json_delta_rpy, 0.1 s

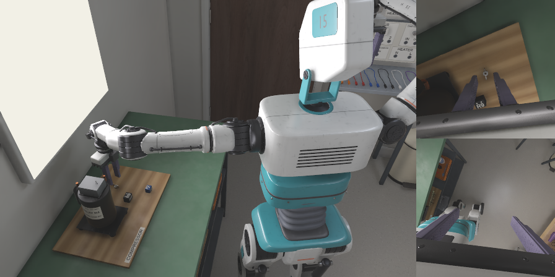R 305 -214 535, 0 0 -100, 0 -100 0, 128. L 277 704 70, 0 0 -100, 84 -54 0, 39. Base. Camera -724 406 1090, 76 -8 -64, -10 -99 0

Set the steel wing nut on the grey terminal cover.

{"left": {"position": {"x": 0.2, "y": -0.2, "z": -9.7}, "grip": 0.26}}
